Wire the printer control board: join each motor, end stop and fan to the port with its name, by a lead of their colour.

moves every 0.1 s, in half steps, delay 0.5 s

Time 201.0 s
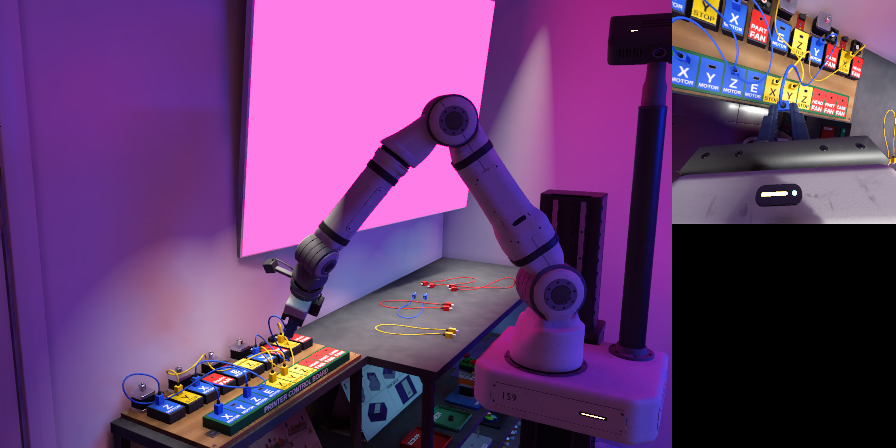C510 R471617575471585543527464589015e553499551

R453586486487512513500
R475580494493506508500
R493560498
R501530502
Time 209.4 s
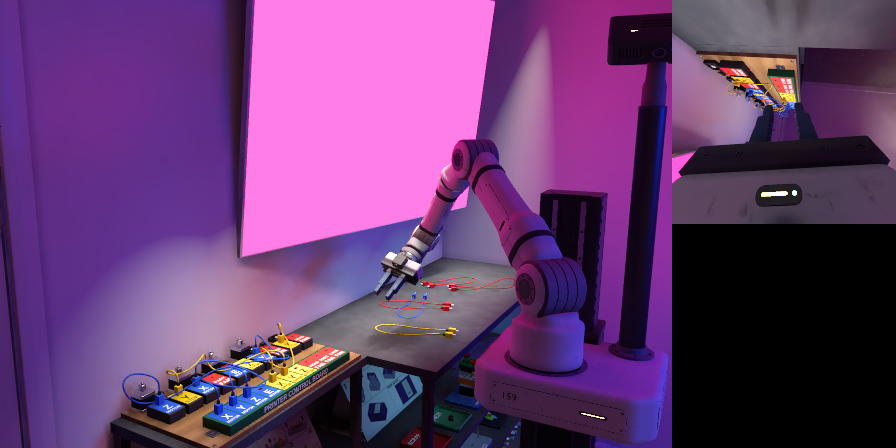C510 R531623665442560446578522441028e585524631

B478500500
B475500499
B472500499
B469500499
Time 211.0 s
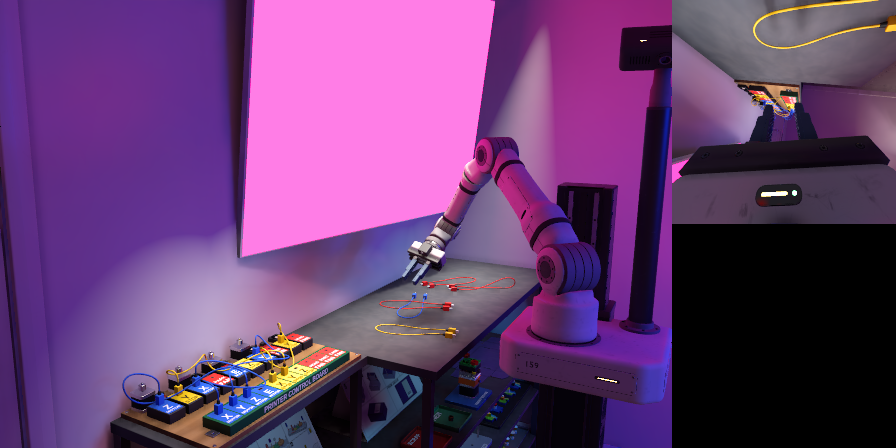C510 R556623706442560446578522441028e608524671

B450501499
B450501500
B449501501
B449501501
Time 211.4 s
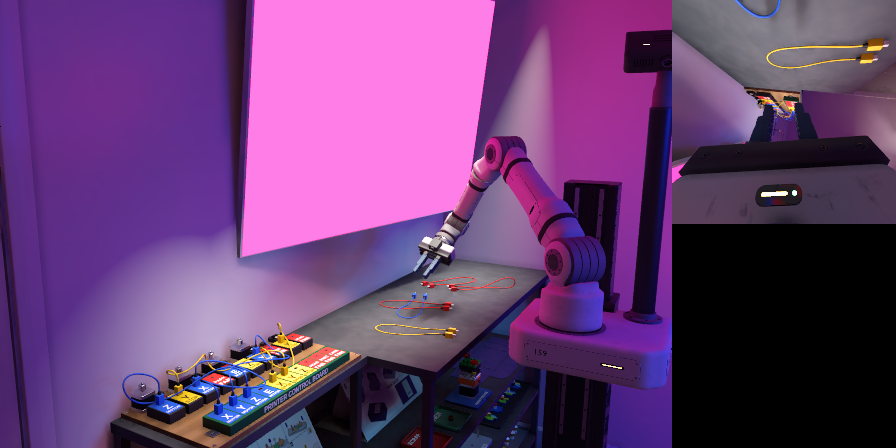C510 R567623725441560446577522441028e619524688

B450501502
B451501502
B452501502
B452501502
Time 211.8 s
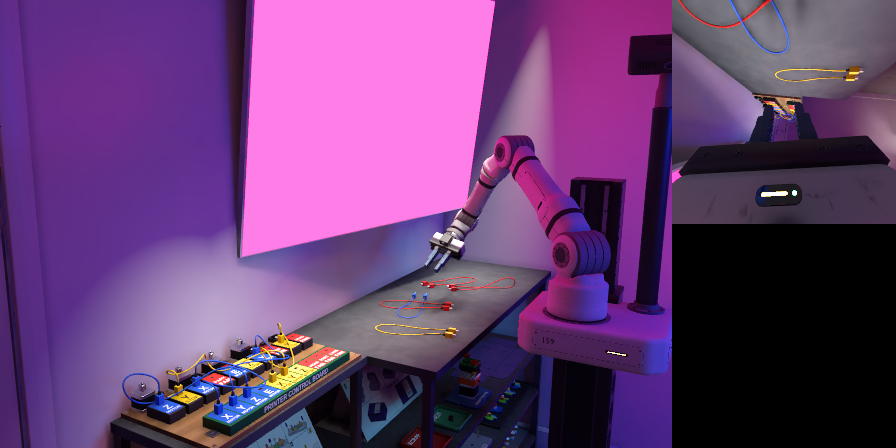C510 R578623744441560446577522440028e630524707

B453501502
B455501502
B457501502
B458501502
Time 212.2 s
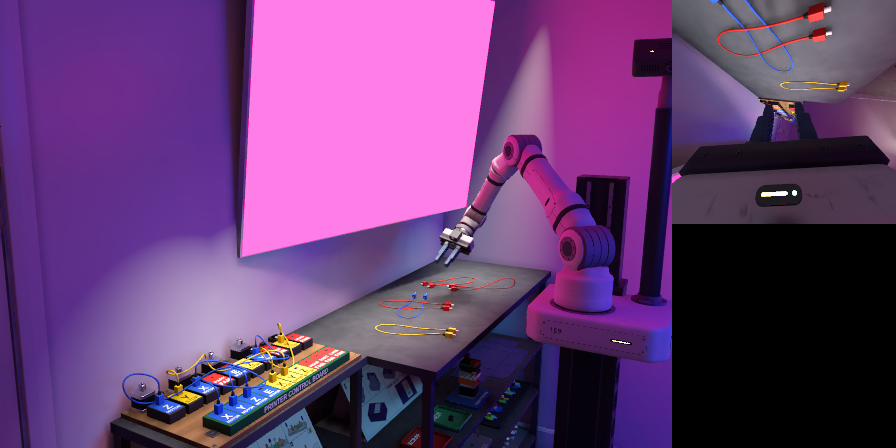C510 R590623762441560446577522440028e642524726

B460501502
B462501502
B464501502
B467501502
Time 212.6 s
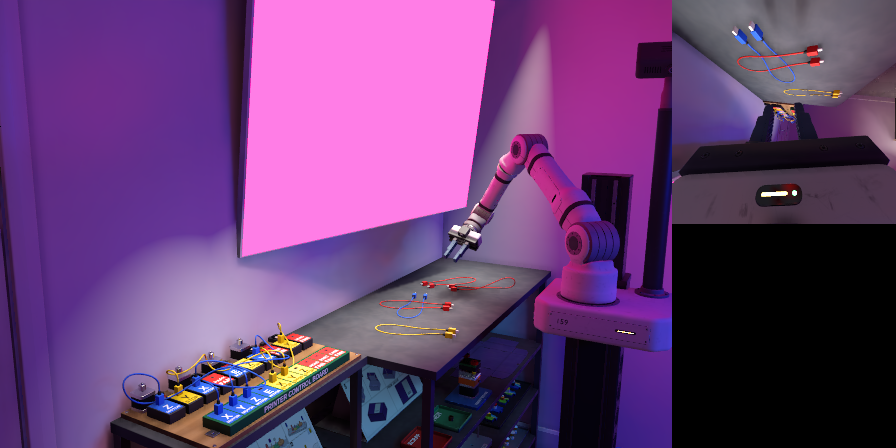C510 R600623779441560446577522440028e652524743

B469501503
B472501504
B475501504
B477501505
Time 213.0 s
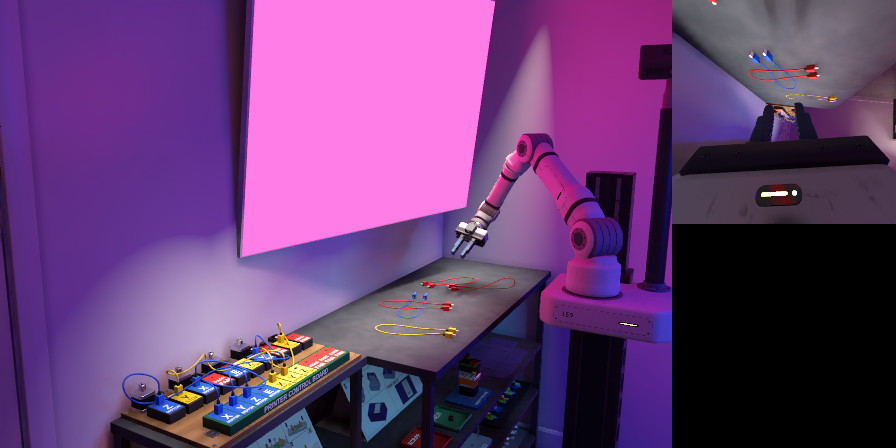C510 R610623796441560446577522440028e664524761

B480501505
B483501504
B486501504
B489501504
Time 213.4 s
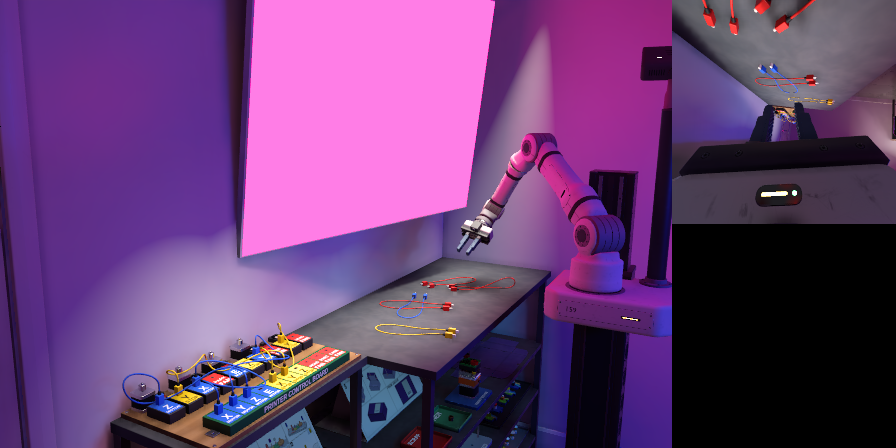C510 R617623806441560447576522439028e669524770

B492501504
B495501504
hold
hold
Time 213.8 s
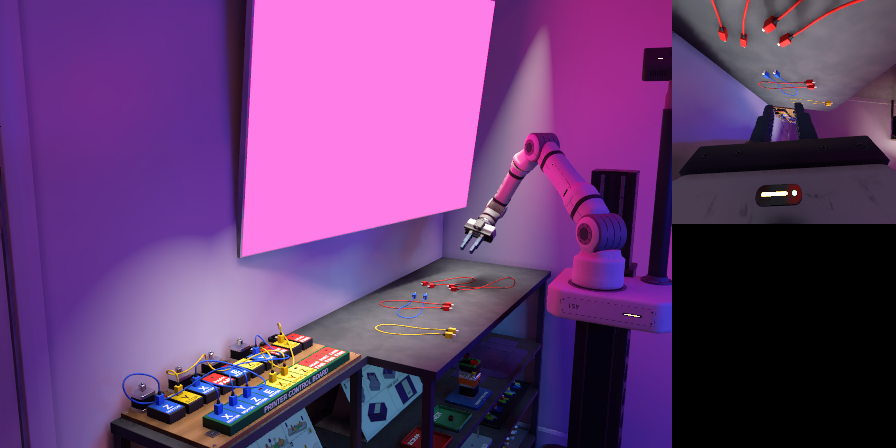C510 R621623813441560447576522439028e673524777

hold
hold
hold
R502518496493504501500 B500500500
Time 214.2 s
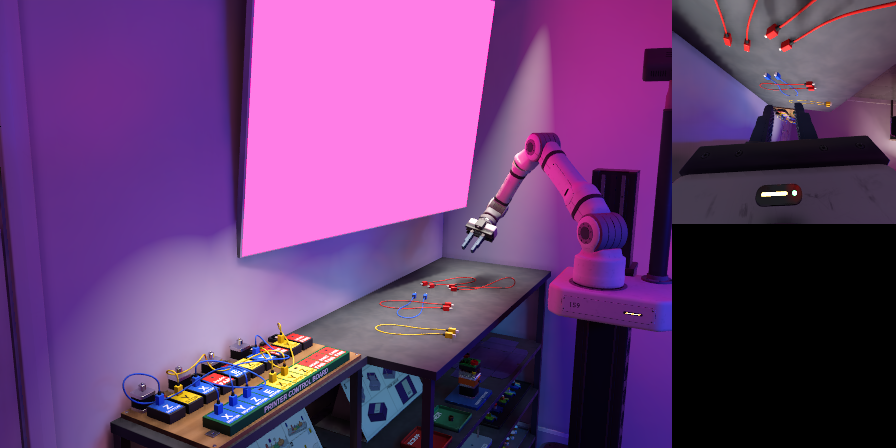C510 R622623815441560447577522439028e675524780

R503540490487510500500
R503562485479516499500
R503574482476520499500
R505570483476518499500
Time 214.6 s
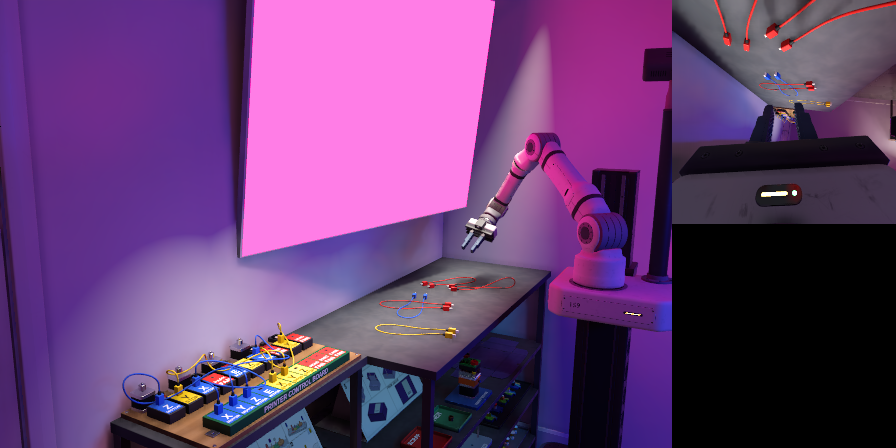C510 R622623815441560447577522439028e675524780

R501556489480516498500
R486548498485512497500
R468542511486510498500
R441532529489508499500
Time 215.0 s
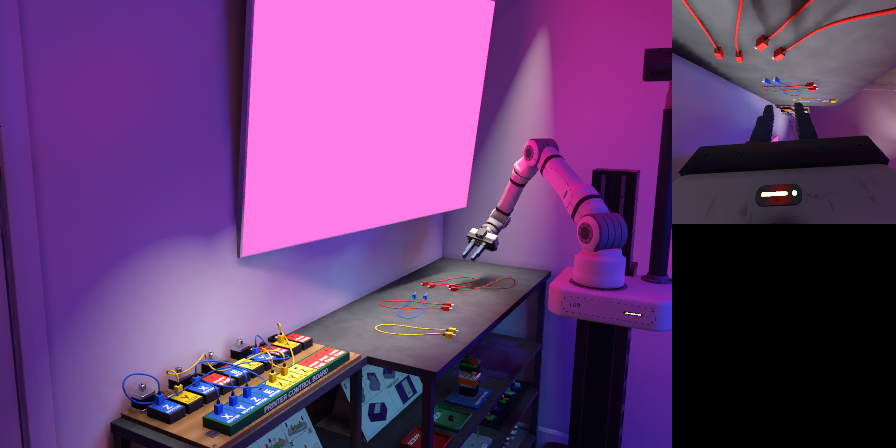C510 R623635812435553445570512429028e676532786

R421520542
R412508550499502498500
R413504551
R416502552
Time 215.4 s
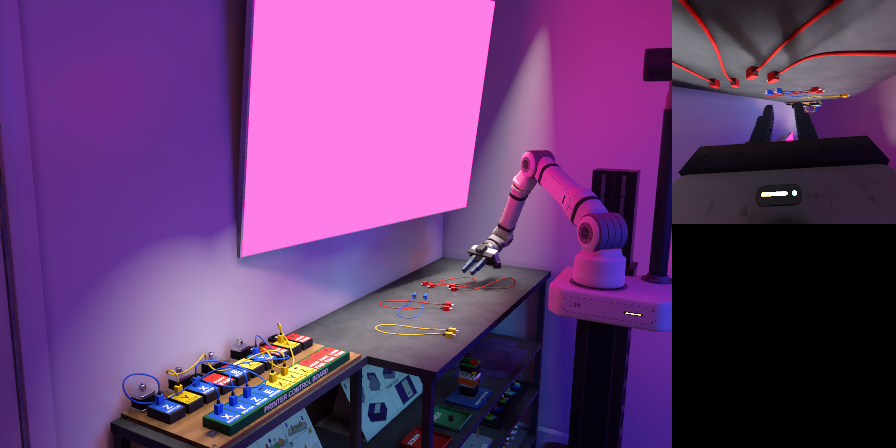C510 R621645811431547445563503423028e675539790

R423504548501502502500
R443510535502502503500
R467514519
R486510508
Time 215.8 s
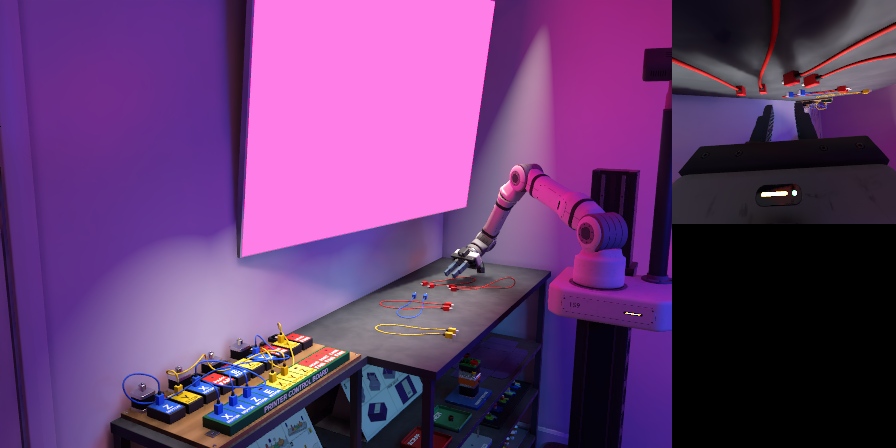C510 R605649820430546445561498421028e667551793

hold
hold
hold
R492506496502506496500
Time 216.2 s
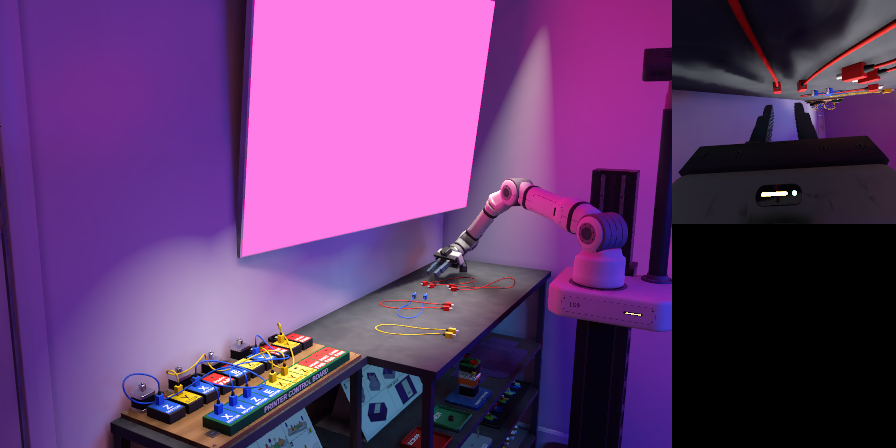C510 R591651829430545446561499421028e660564793

R484514490507510492500
R480520485508512491500
R480524485505510491500
R484524487503506495500
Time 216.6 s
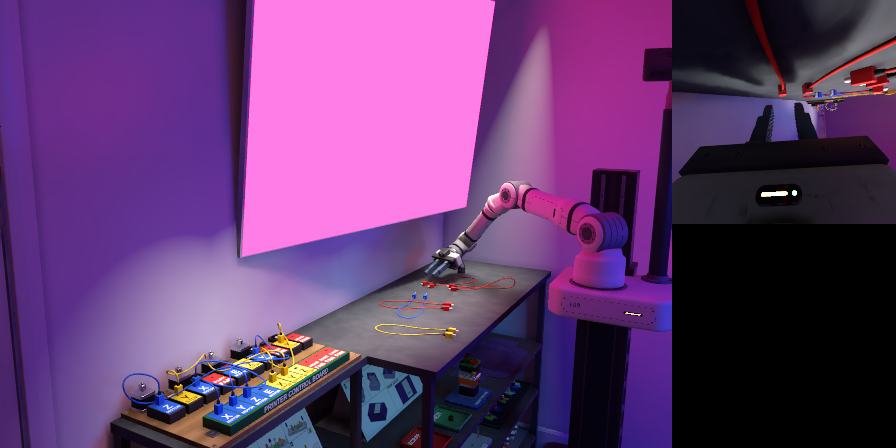C510 R590651830429545446561500420028e659567794

R488520492
R493510495
hold
hold
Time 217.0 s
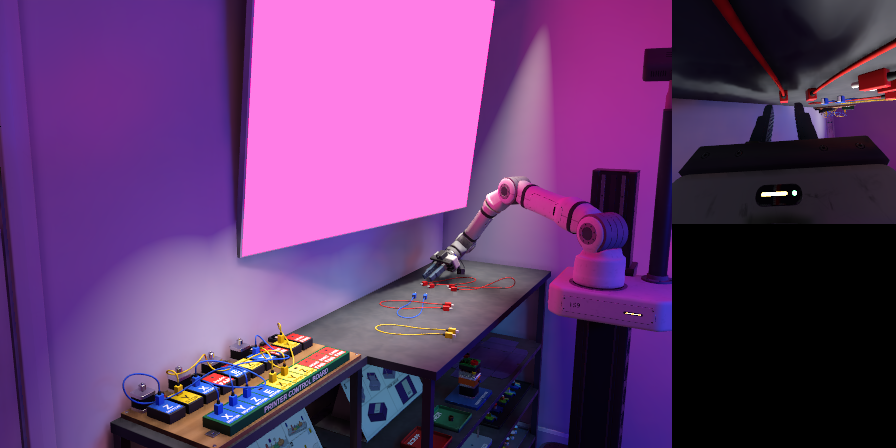C510 R587655828428551453555500416028e657563792

R500500500500500500472
hold
hold
hold
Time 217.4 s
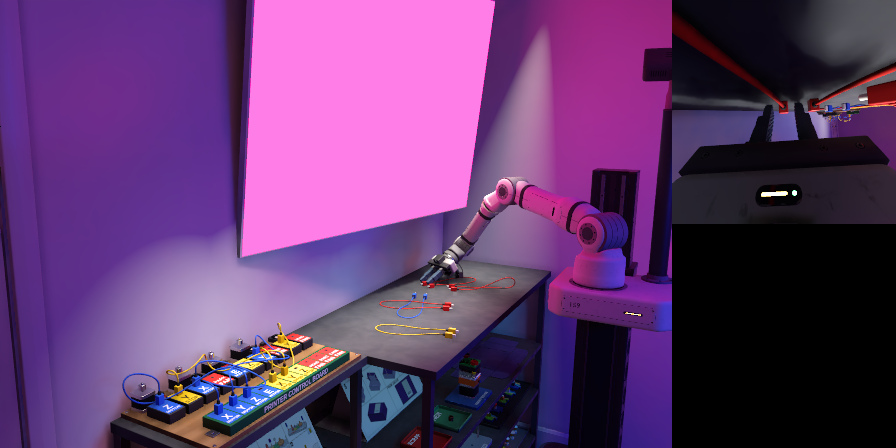C510 R584658826428553455553500415028e655563791

hold
hold
hold
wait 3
R503476498
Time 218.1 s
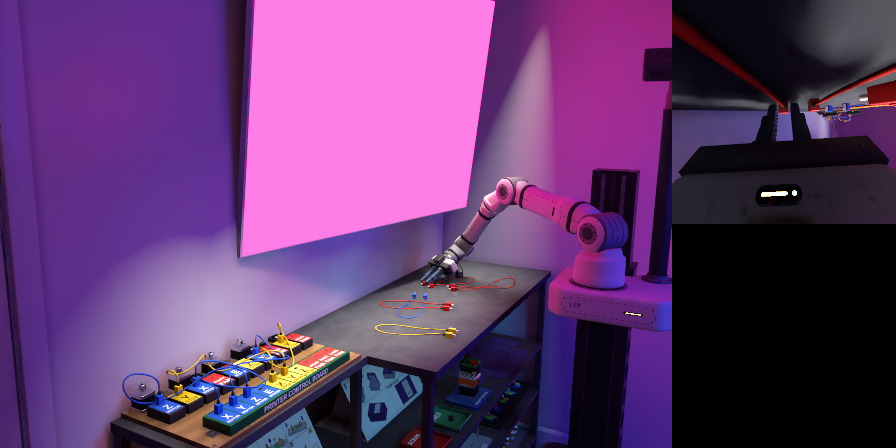C510 R584658826428553455553500415013e655563791

R509454493
R531452481
R554468465499498498500
R573482454
R586490447
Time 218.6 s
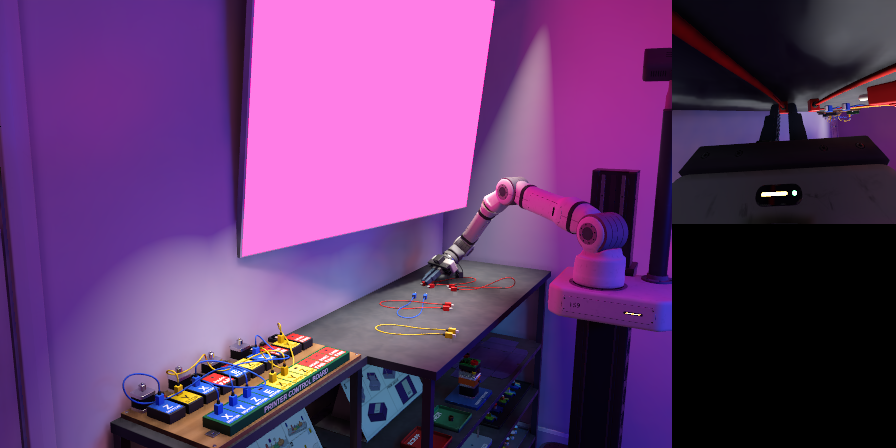C510 R584658826428553455553500415011e655563791

R589486444502496499500
R584474445503494498500
R571450448507492497500
R555428454512488496500
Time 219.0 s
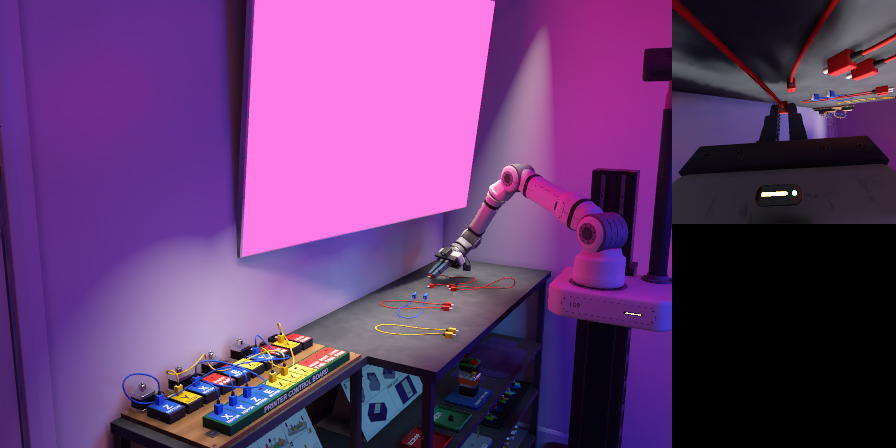C510 R593649821428553455554500416011e659551789

R531412465515486493500
R513402474518484493500
R499398483519484492500
R493396485522484493500
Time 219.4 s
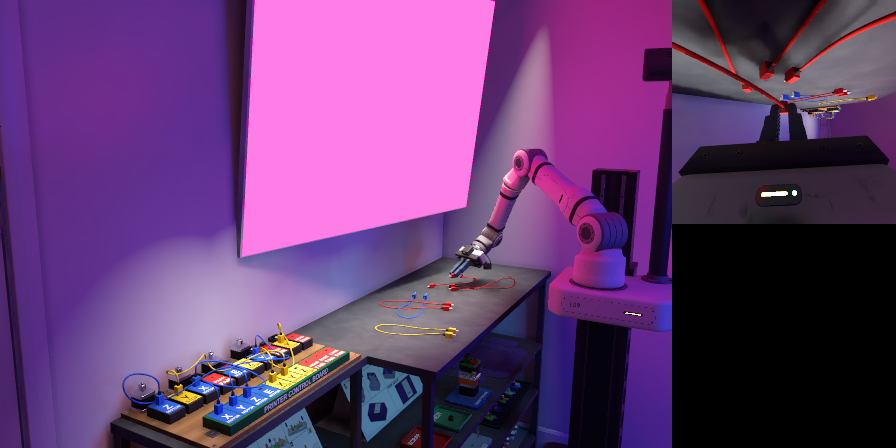C510 R611645809430554454555501417011e668538787

R492396486523486494500
R493398488523486494500
R493398488526486494500
R491398489526488494500
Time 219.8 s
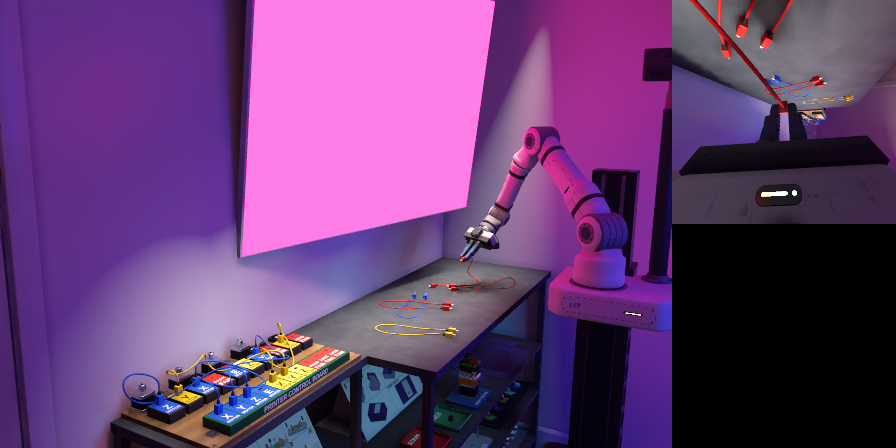C510 R617626802437563454564508423011e672518775

R490398485527490496500
R489400483529488495500
R484402477529486495500
R479404471527486496500
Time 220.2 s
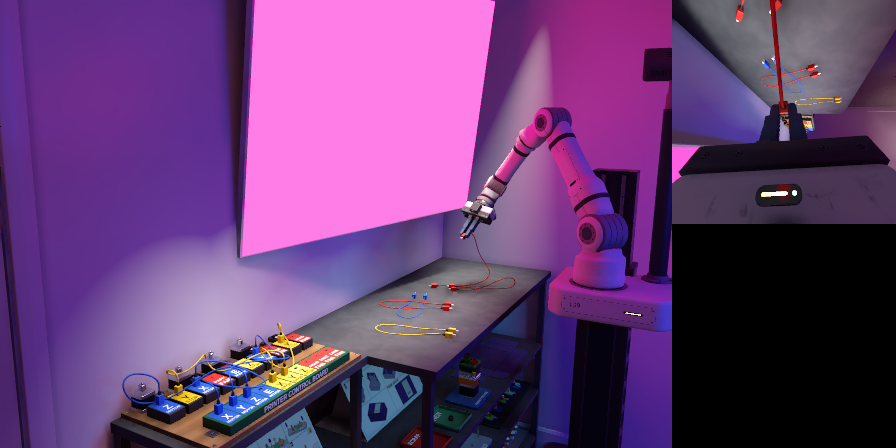C510 R615603799445574460572518433011e675503758

R474408462527486496500
R470414452527484496500
R465424443526482494500
R459432438525480496500
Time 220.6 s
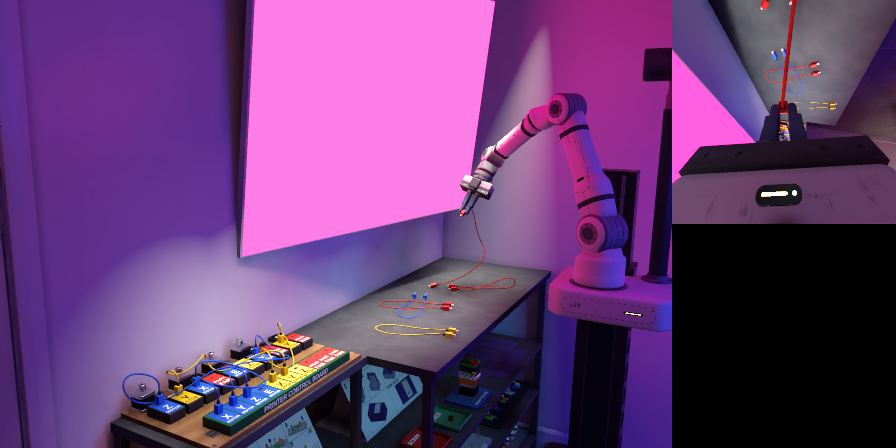C510 R613582796451583473578528445011e679492740

R452442431523478497500
R450450425520478497500
R449460420520478497500
R447468417517476496500
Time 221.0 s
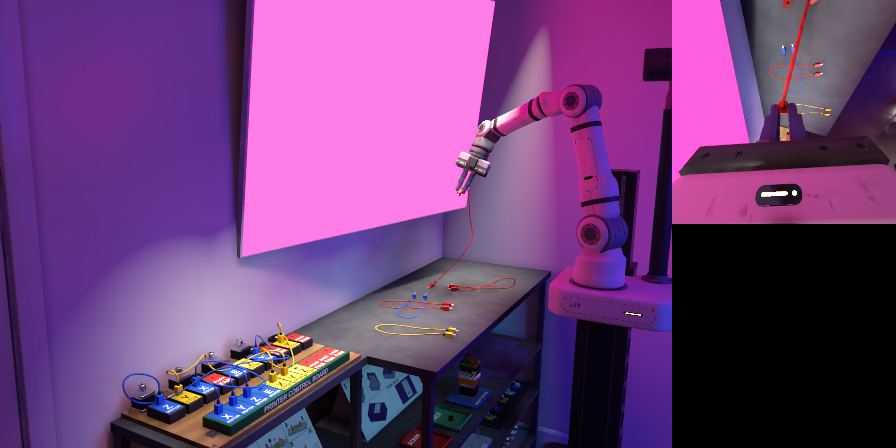C510 R606560786458590487586535463011e685485720

R445472416516476498500
R446476420514476499500
R456482435513480500500
R468486454508488501500
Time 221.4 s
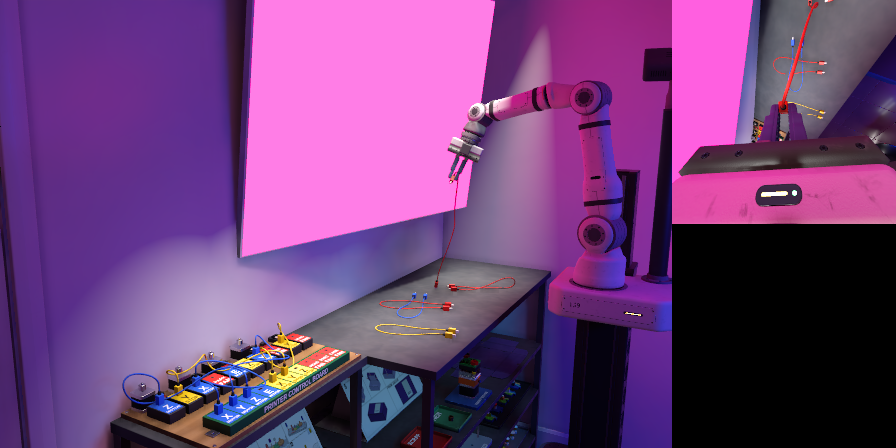C510 R596550772461592495591537481011e687484713

R484494477503494500500
R497498493
R500500500
hold
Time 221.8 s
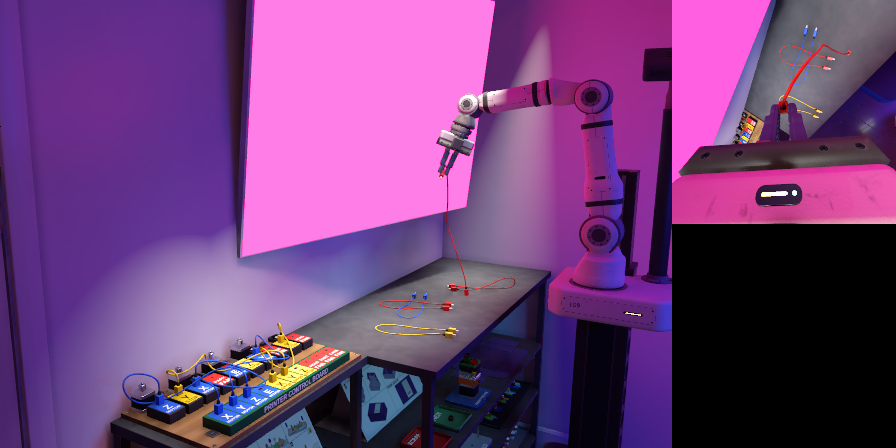C510 R585545755464593500593536502011e687484709

hold
hold
hold
B502500500
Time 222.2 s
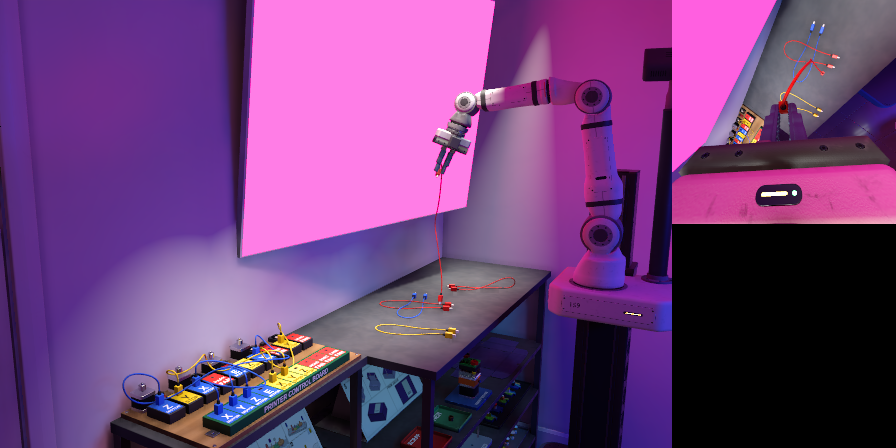C510 R582543750464593501593536507011e686484708

B508500500
B515500500
B522500499
B529500499
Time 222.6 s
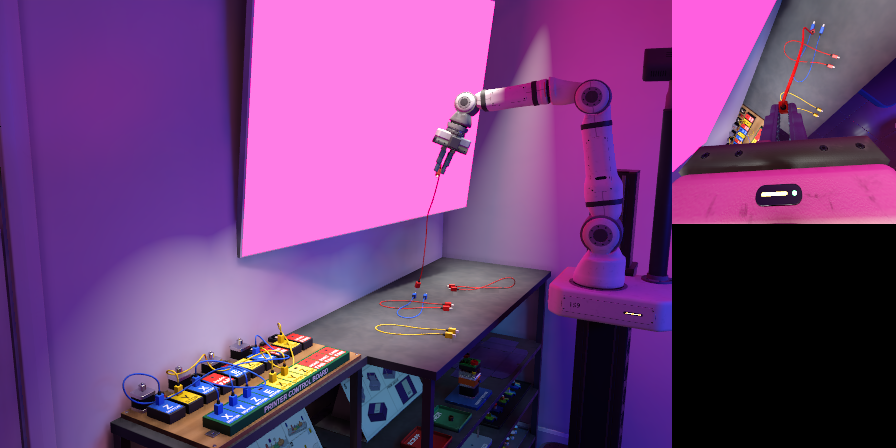C510 R582543750464593501593536507011e686484708

B535500499
B540500499
B545500498
B550500498
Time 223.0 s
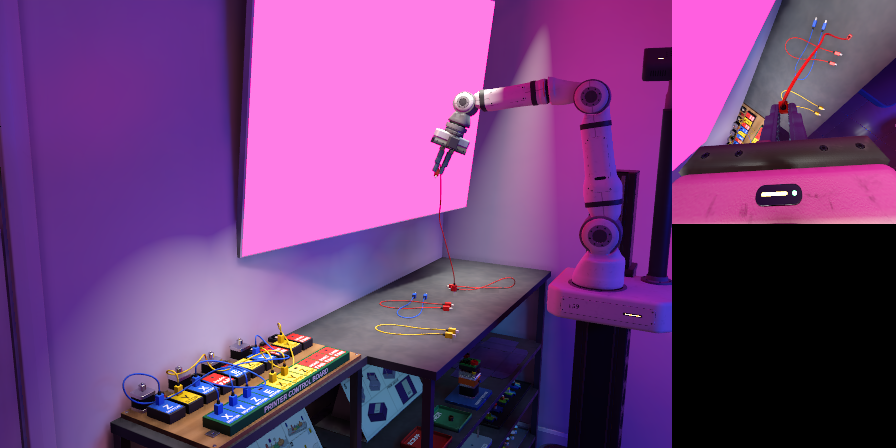C510 R579543747464593501593536507011e685484705

B553500498
B555500497
B556499497
B556499497
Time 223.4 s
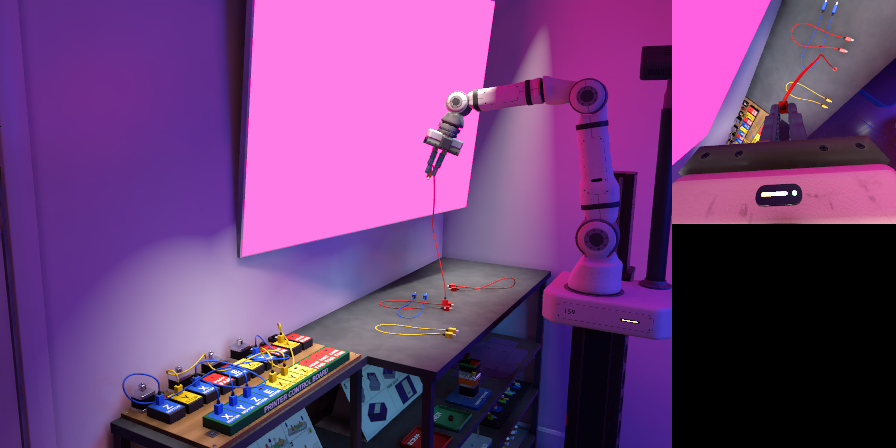C510 R571543733464593501593536507011e677484693

B555499497
B554499497
B551499496
B547499497
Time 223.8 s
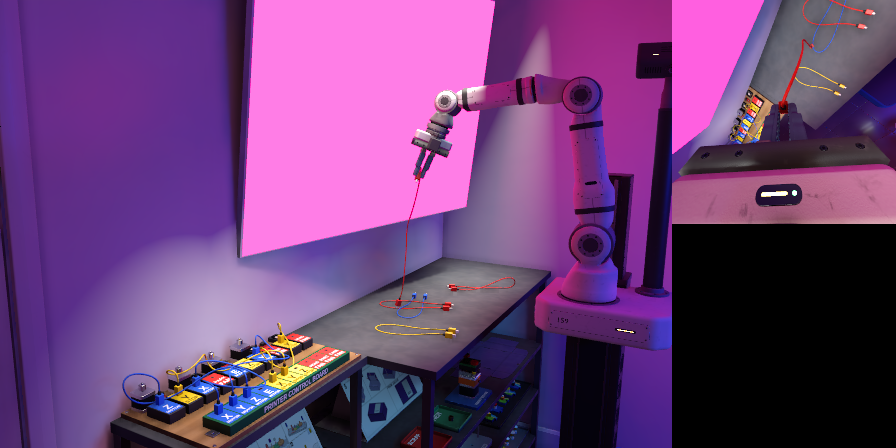C510 R559543714464593501593536507011e665484674

B542499498
B537499499
B531499500
B525499500
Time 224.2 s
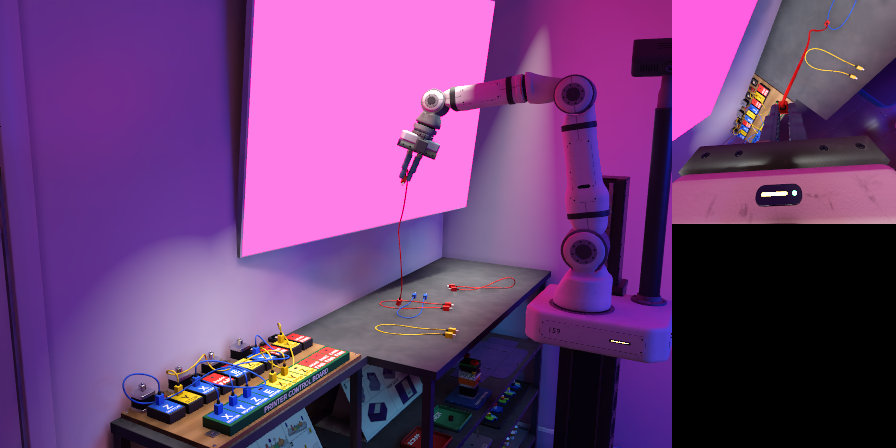C510 R547543694464593501593536506011e653484654

B518498501
B510498501
hold
hold
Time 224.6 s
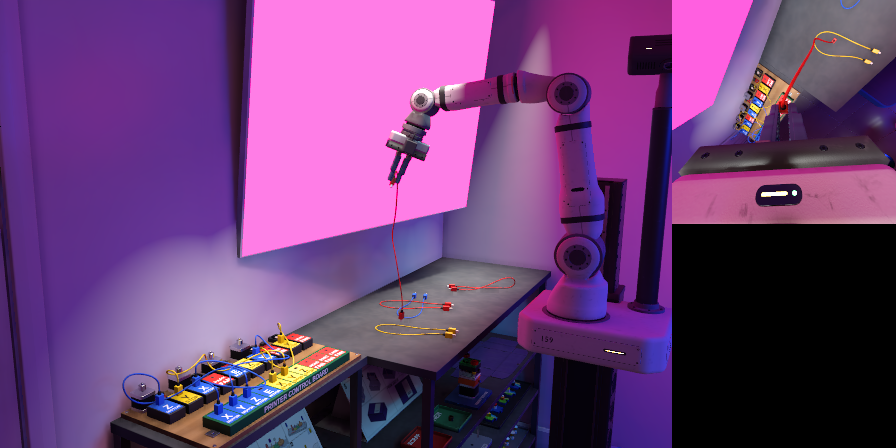C510 R538543680464593501593536506011e643484638

hold
hold
hold
hold
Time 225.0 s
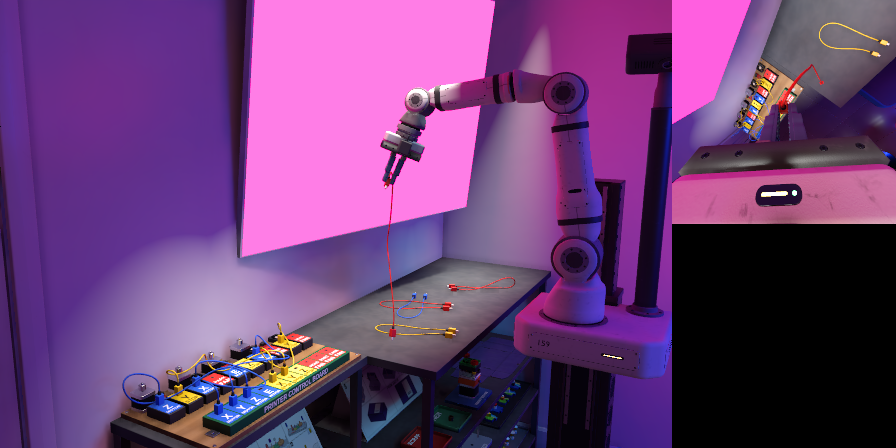C510 R534544674464593501593536506011e639484631

B500500500
hold
hold
hold
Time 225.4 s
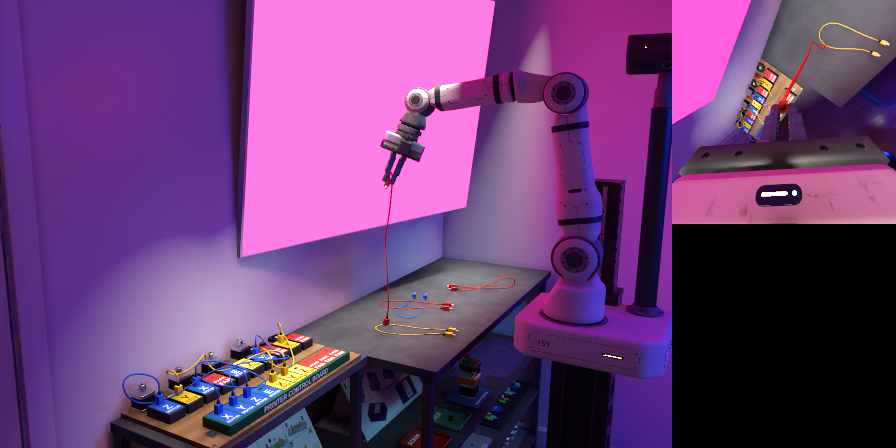C510 R534543675464593501593536506011e638484631

hold
hold
R481516489503498498500
R460534478507496497500
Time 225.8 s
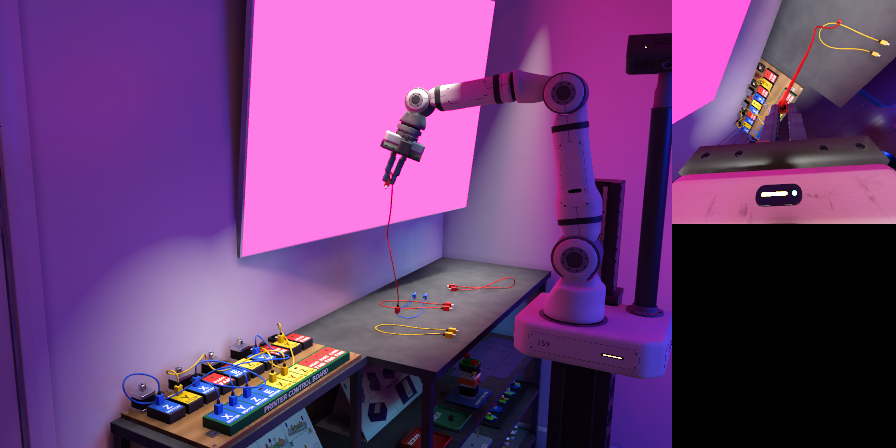C510 R534543675464593501593536506011e638484631

R435552470512494496500
R424558463513492494500
R419558462515490493500
R416556462513492494500
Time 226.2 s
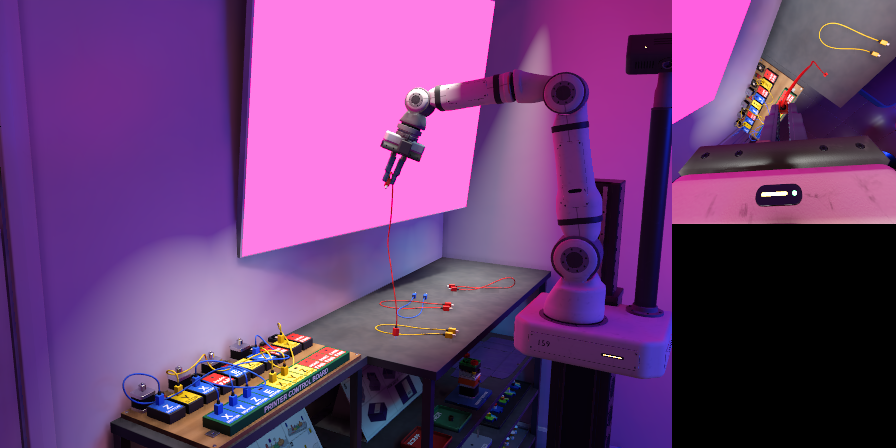C510 R534544675464593501593536506011e638484631

R416550465513492497500
R421542468513492497500
R433532474512494498500
R441526478509496498500
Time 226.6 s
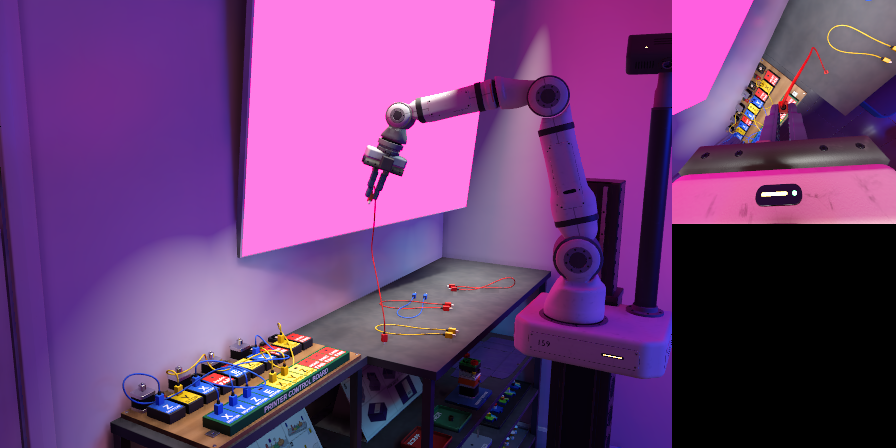C510 R520555668468594508594531514011e628485633

R435534473510494497500
R421546468515492496500
R417560467516492495500
R423564467515492496500
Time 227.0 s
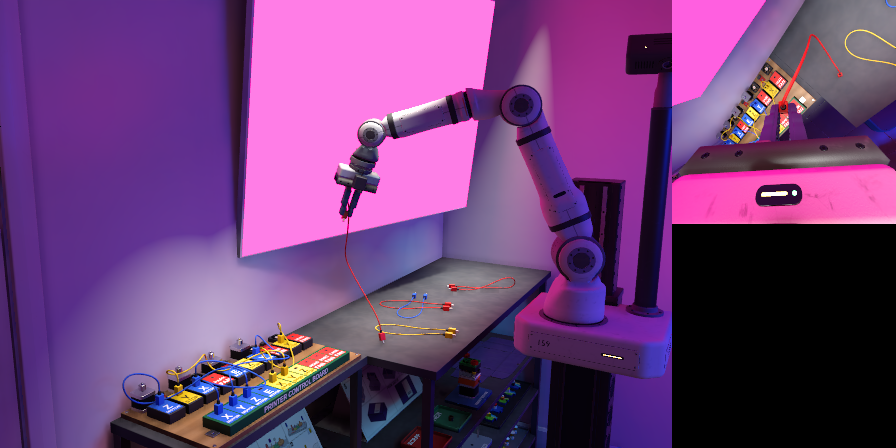C510 R501566660471594516594525523011e608492633

R438556473513494497500
R450550479510496497500
R455554479509494498500
R451564477512494498500
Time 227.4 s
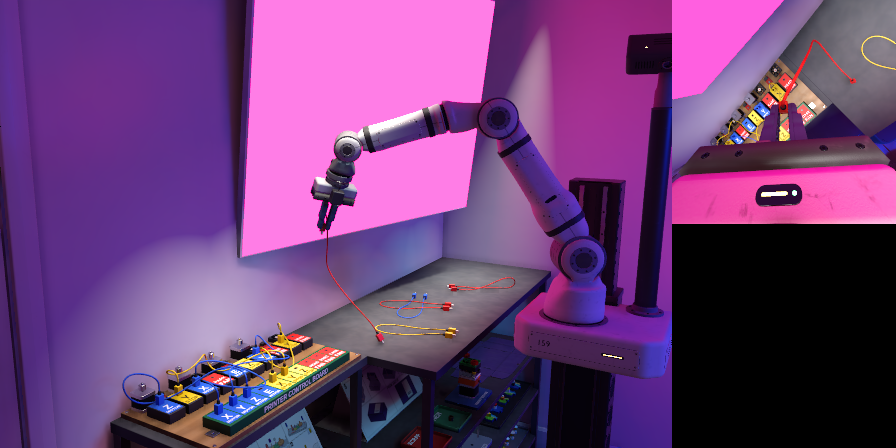C510 R487574655473593523594520529011e597498632

R447576476513494497500
R446586474515492496500
R451594477515492496500
R457598481515492496500
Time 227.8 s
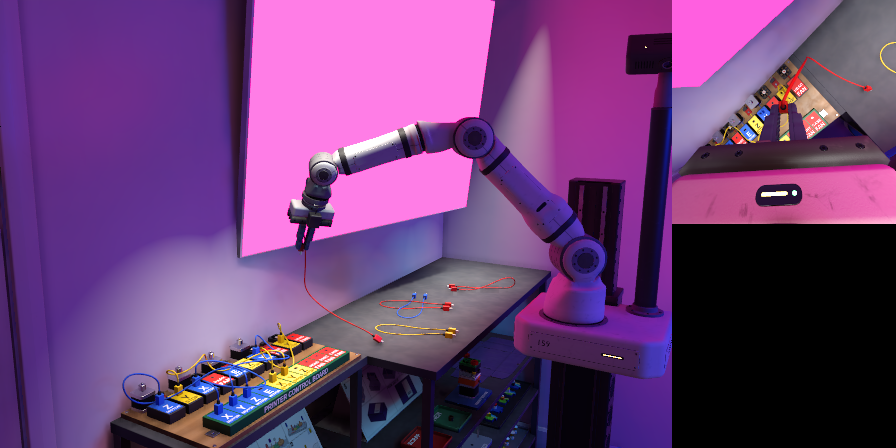C510 R474586649475592530593514534011e581510628

R463600483515492496500
R469602487513492497500
R476604489510494500500
R484604492507496499500
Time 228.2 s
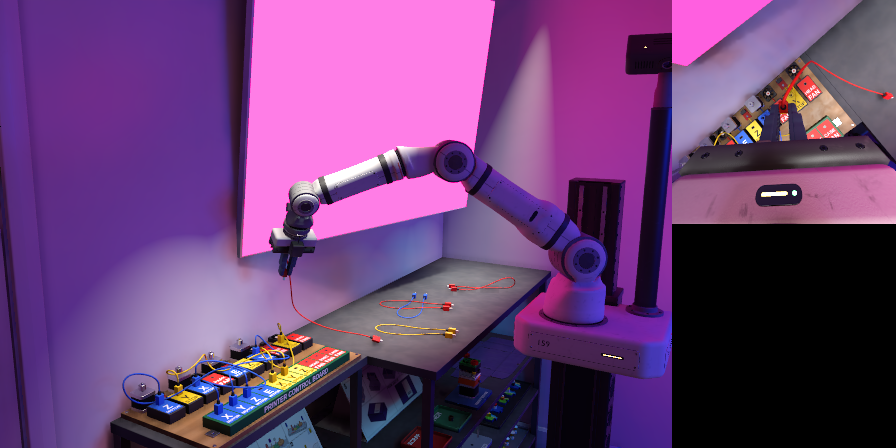C510 R463603644476589538591508540011e569524624

R492586496
R499562498
R501530502
hold
